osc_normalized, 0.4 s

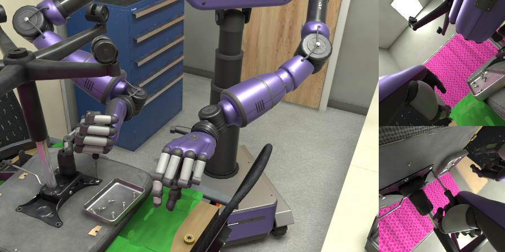R 545 -755 934, 22 -94 26, 96 17 -20, 0, tips 61 114 179, 36 74 112, 10 68 113, -18 66 103, -39 65 96. L 754 -479 793, 57 -42 -71, -52 49 -70, 25, tips 26 -46 218, 37 -119 220, 3 -76 130, -18 -70 116, -37 -69 104. Camera 1647 -705 1605, -81 26 -52, 29 96 2

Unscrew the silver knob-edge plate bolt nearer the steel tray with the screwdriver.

[0.128, 0.008, 0.001, -0.020, 0.027, 0.307, 1.00, 0.000, 0.000, 0.000, 0.001, 0.001, -0.010, 0.000, 0.006, 0.001, 0.000, 0.000, 0.000, 0.000, 0.000, 0.000, 0.000, 0.000, 0.000, 0.000, 0.000, 0.000, 0.70, 0.000, 0.000, 0.000, 0.000, 0.000, 0.000, 0.000, 0.000, 0.000, 0.000, 0.000, 0.000, 0.000, 0.000, 0.000]
